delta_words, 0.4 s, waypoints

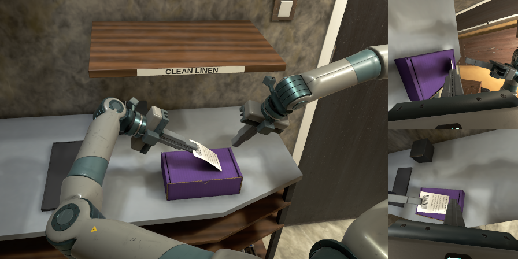R 167 684 886, -41 86 30, 91 37 16, 0. L 34 687 852, 85 50 15, 49 -87 9, 0. Base. Camera 827, 4 59 81, 100 -6 0

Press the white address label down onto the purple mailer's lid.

R left 49 down 24 near 10 tipaway 0 L left 15 down 39 near 3 tipaway 0 B500500500
